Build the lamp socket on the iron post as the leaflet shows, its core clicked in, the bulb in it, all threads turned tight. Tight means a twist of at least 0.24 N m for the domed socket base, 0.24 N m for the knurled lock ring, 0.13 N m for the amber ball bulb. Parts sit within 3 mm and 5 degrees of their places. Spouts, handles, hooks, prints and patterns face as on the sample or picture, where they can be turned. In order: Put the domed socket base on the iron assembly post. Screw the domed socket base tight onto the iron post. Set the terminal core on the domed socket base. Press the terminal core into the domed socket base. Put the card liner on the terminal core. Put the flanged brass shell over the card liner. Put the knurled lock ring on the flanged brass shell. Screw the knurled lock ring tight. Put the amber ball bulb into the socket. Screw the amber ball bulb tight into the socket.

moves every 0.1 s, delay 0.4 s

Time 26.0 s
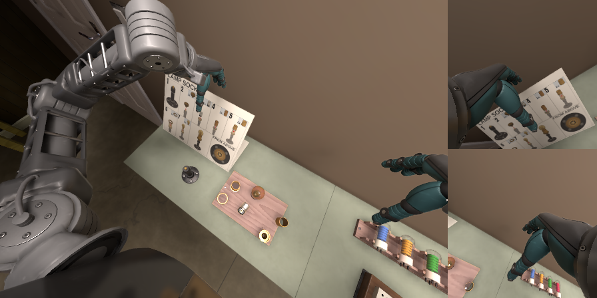C565 R578567265500600500556500583096t515488623i521606624m504606625r487607622e617551177 L492582336499600500444500417096t515512623i521394624m504394625r488393622e396573319

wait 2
Li501500500r500511501
Li502500500m501500500r500542494
Li502500500m502500500r502563467
Lr503550448
Lr502522456
Lr501502478
Lr500500492
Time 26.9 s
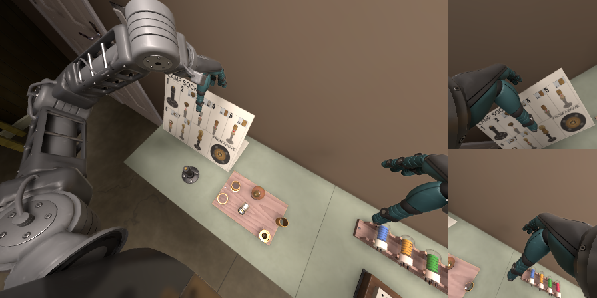C565 R578567265500600500556500583096t515488623i521606624m504606625r487607622e617551177 L492582336499600500444500417096t515512623i523395624m505394625r488438613e396573319

hold
hold
hold
hold
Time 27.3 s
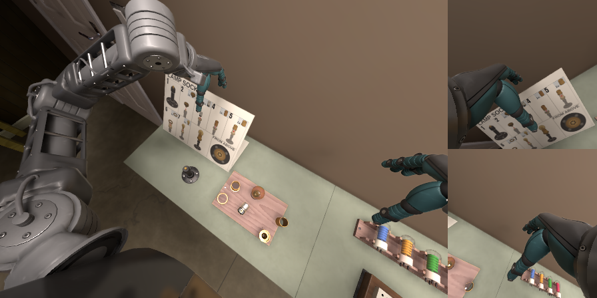C565 R578567265500600500556500583096t515488623i521606624m504606625r487607622e617551177 L492582336499600500444500417096t515512623i523394624m506394625r490460569e396573319

hold
R500497500 L500497500
R500492500e500492500 L500492500e500492500
R500487500e500486500 L500487500e499486500
R500483500e500482500 L500483500e499481500
R500479500e500481501 L500479500e501481501
R500475500e500478502 L500475500e503480501
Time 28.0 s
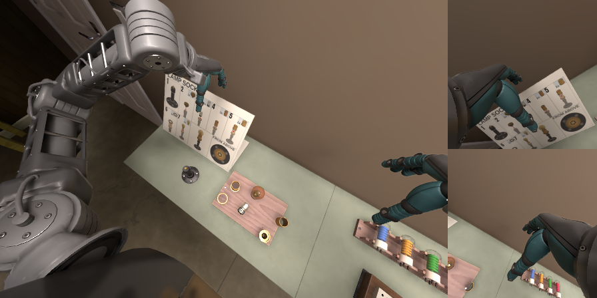C565 R578567265500600500556500583096t515488623i521606624m504606625r487607622e617550177 L492581336499600500444500417096t515512623i523394624m506394625r490460566e396573319

R500475500e500477501 L500474500e502478501
R500478500e500477500 L500478500e500477500
R500478500e500477500 L500478500e500477500
R500478500e500477500 L500478500e500477500
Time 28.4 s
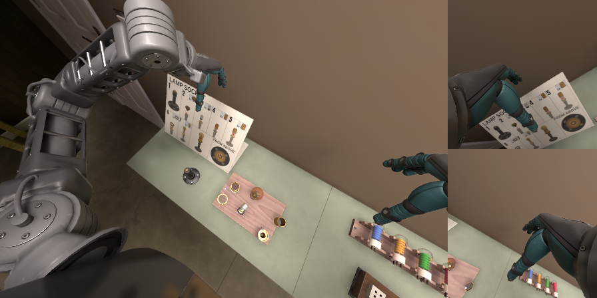C565 R578566265500600501556500583096t515488623i521606624m504606625r487607622e617549177 L492580336499600500444500417096t515512623i523394624m506394625r490460566e397572319

R500477500e500478500 L500477500e500477500
R500480500e500479500 L500480500e500479500
R500479500e500479500 L500479500e500479500
R500478500e500478500 L500478500e500478500
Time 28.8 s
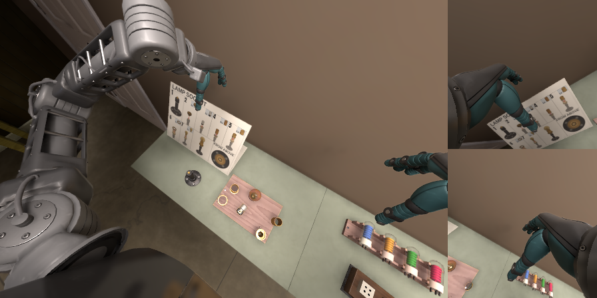C565 R578565265500600500556500583096t515488623i521606624m504606625r487607622e617550178 L492580336499600500444500417096t515512623i523394624m506394625r490460566e397573319

R500478500e500479500 L500479500e500479500
R500480500e500480500 L500480500e500480500
R500481500e500481500 L500481500e500480500
R500482500e500481500 L500481500e500481500
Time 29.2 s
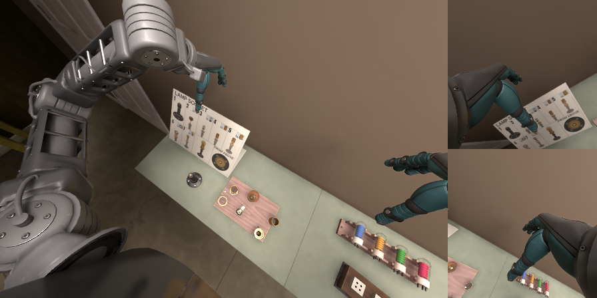C565 R578565265500600500556500583096t515488623i521606624m504606625r487607622e617550178 L492580336499600500444500417096t515512623i523394624m506394625r490460566e397573319

R500481500e500480500 L500480500e500480500
R500479500e500479500 L500479500e500479500
R500479500e500479500 L500480500e500479500
R500480500e500480500 L500480500e500480500
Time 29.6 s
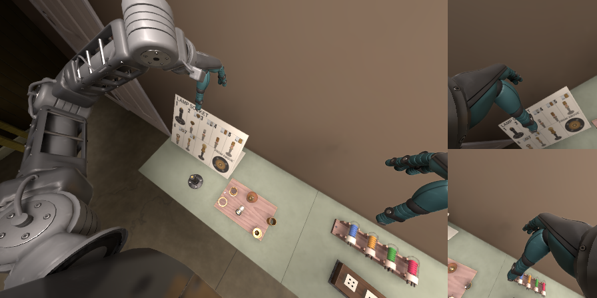C565 R578565265500600500556500583096t515488623i521606624m504606625r487607622e617550178 L492580336499600500444500417096t515512623i523394624m506394625r490460566e397573319

R500480500e500480500 L500480500e500480500
R500481500e500480500 L500480500e500480500
R500480500e500480500 L500480500e500479500
R500481500e500481500 L500481500e500480500
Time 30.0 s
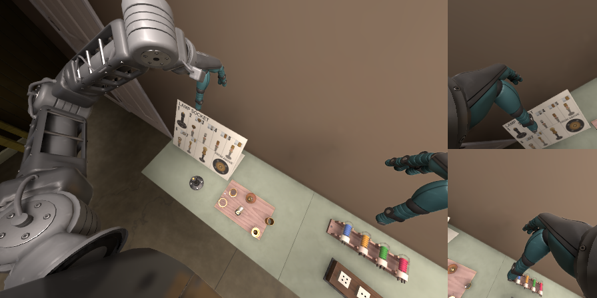C565 R578565265500600500556500583096t515488623i521606624m504606625r487607622e617550178 L492580336499600500444500417096t515512623i523394624m506394625r490460566e397573319

R500483500e500482500 L500483500e499482500
R500486500e500483499 L500486500e498483499
R500491500e501488498 L500491500e498487499
hold
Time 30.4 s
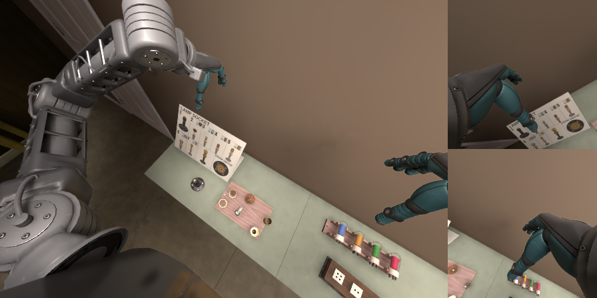C565 R578565265500600500556500583096t515488623i521606624m504606625r487607622e617549177 L492580336499600500444500417096t515512623i523394624m506394625r490460566e397572319

hold
hold
hold
hold
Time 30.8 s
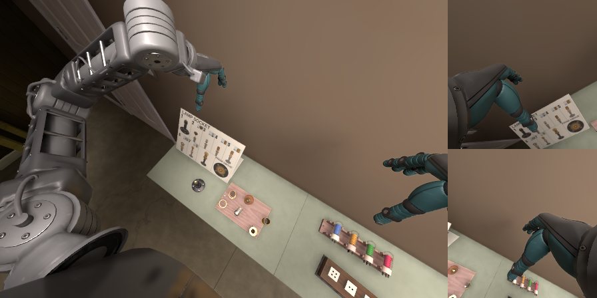C565 R578567265500600500556500583096t515488623i521606624m504606625r487607622e617550177 L492581336499600500444500417096t515512623i523394624m506394625r490460566e396573319

L500510497t500494501i501509501m500507500
L500523494t500488501i501515501m500512500
L499537489t500486501i500514500m500512500
L499547487t500487500i500511500m500512500
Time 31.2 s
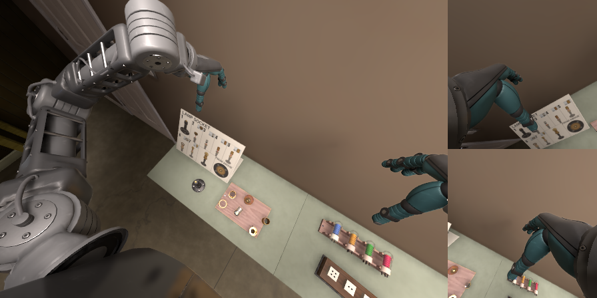C565 R578567265500600500556500583096t515488623i521606624m504606625r487607622e617550177 L492581336499600500444500417096t515512623i523394624m506394625r490460566e396573319

L498552485t500487500i500505500m500512500
L498553485t500494500i500506500m500511500
L499553485t500494500i500505500m500505500
L499554485t500496500i500502500
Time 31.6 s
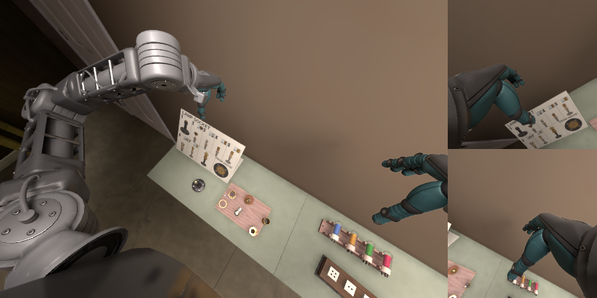C565 R577567265500600500556500583096t515488623i521606624m504606625r487607622e617550177 L491593332499600500444500417076t515499624i524410625m506406625r490460566e393575317

L499553485t501483499i499507500m500507499r500499498
L498550485t500496500i500503500m500503500r500500499
L499540488t500503500i500501500m501500500
L499528492i500498500r500500501e499506497
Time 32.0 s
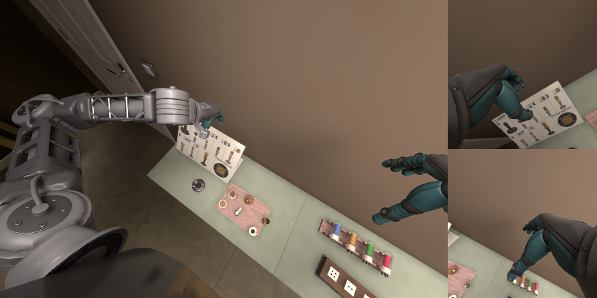C565 R578567265500600500556500583096t515488623i521606624m504606625r487607622e617550177 L491615326499600500444499417057t515489624i524417625m506417625r490460566e387579312

L500514497i500498500m500498500e500502499
Le501500500
L500500500
hold
